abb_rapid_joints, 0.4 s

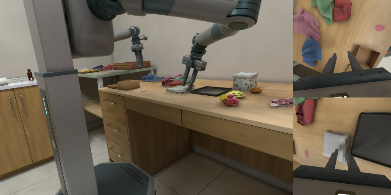R joints 69 51 -89 112 84 -62 56, 527 -181 773, -2 37 -93, 3 -93 -38, 34. L joints 75 55 -75 118 76 -92 1, 563 293 892, 14 0 -99, -86 -50 -12, 47. Torso joints 668. Base. Camera -282 -832 962, 60 77 -23, 77 -63 -9
T_ROB_R: MoveAbsJ [68.8,51.5,-88.7,111.8,84.2,-62.1,55.8], vmax, fine, tool0;
T_ROB_R: g_MoveTo 33.6;
T_ROB_L: MoveAbsJ [74.5,54.8,-75.0,117.9,76.0,-92.4,1.2], vmax, fine, tool0;
T_ROB_L: g_MoveTo 46.7;
Set_torso [667.7];
Set_base [0.0,0.0,0.0];

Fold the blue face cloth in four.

T_ROB_R: MoveAbsJ [72.0,54.0,-88.7,113.8,84.1,-67.6,56.4], vmax, fine, tool0;
